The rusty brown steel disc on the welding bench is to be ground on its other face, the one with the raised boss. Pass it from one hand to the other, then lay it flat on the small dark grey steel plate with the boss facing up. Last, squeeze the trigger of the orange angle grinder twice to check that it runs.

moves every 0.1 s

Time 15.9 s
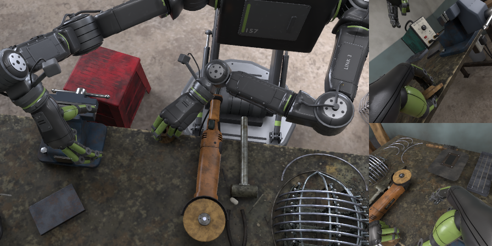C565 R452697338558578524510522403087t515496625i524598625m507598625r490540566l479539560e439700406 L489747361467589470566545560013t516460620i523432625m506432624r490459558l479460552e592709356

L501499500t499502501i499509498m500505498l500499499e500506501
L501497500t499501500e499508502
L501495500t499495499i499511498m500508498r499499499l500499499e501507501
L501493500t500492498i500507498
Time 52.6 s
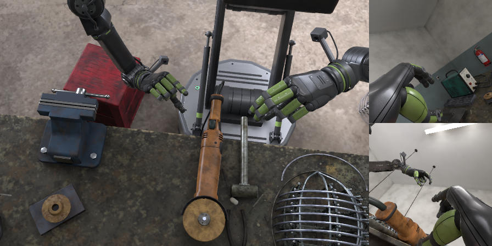C565 R502739381569509428506400494065t515492624i515601625m506543574r490540566l479540559e441694431 L540671338431562462554579530052t515487624i523420625m506419625r490460566l479461559e659687371

done
